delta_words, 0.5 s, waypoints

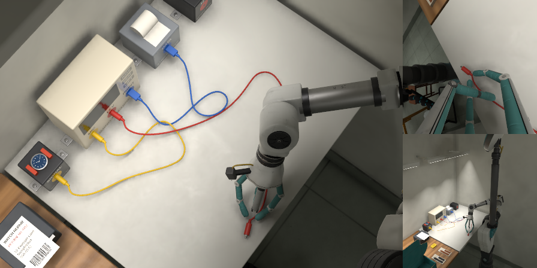R 114 1396 210, -13 87 -48, 22 50 84, 44, tips 0 54 154, 14 8 200, -14 7 200. Base. Camera 2263, 0 96 28, 100 0 0

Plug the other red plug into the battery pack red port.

R left 3 down 15 near 9 tipaway 0 open 2t500499500i501503501m501505500 B500500500
